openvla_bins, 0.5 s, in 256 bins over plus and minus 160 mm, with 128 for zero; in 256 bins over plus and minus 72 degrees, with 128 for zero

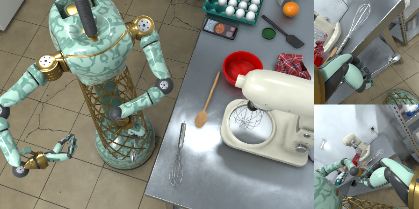R -307 118 1251, 39 -81 44, 89 45 3, 0, tips 12 34 104, 18 41 105, 3 41 105. L -86 137 1481, -13 37 92, -97 -23 -5, 0, tips 15 -28 91, 16 -44 92, 5 -33 62. Camera 2273, -3 -44 -90

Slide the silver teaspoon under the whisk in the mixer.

128 128 128 128 128 128 0 128 128 128 128 128 128 128 128 128 144 82 67 125 126 119 0 128 128 128 128 128 128 128 128 128
